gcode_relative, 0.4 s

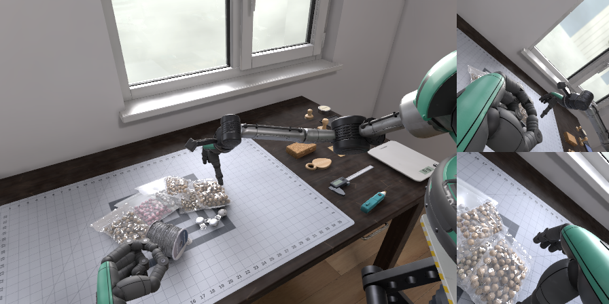R 579 -309 115, -1 -1 -100, 64 -77 0, 96, tips 16 -13 123, 21 106 124, 4 106 125, -12 107 121, -28 104 102. L 530 112 282, -41 -91 -9, -91 41 1, 0, tips 17 -40 105, 20 -52 107, 7 -44 68, -10 -41 60, -22 -40 55. Camera 340 384 679, 22 -80 -56, -97 -26 -1

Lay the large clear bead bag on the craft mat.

T1 G91 G1 X2.9 Y-4.6 Z1.3 A-0.1 B0.4 C-3.7 S96.0
T2 G91 G1 X0.0 Y0.0 Z0.0 A0.0 B0.0 C0.0 S0.4
